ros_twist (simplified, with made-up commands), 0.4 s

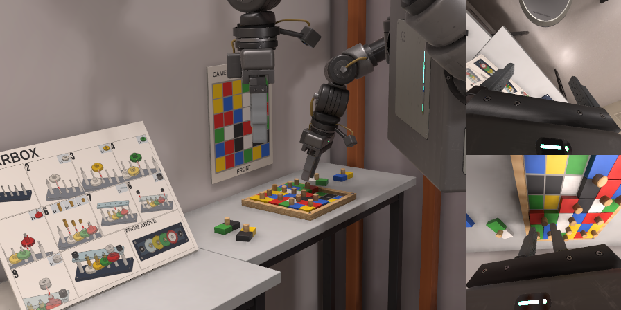R 233 -650 58, 28 -13 -95, 43 90 0, 27. L 382 64 330, 0 0 -100, 0 100 0, 110. Base. Camera 414 1119 539, 1 -97 -23, -100 0 -3

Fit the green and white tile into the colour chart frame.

right_twist: {linear: {x: -0.057, y: -0.167, z: 0.007}, angular: {x: 0.09, y: 0.23, z: 0.22}}
right_gripper: {position: 0.028}
left_twist: {linear: {x: 0.000, y: 0.000, z: 0.000}, angular: {x: 0.00, y: 0.00, z: 0.00}}
left_gripper: {position: 0.110}
cmd_vel: {linear: {x: 0.000, y: 0.000}, angular: {z: 0.000}}
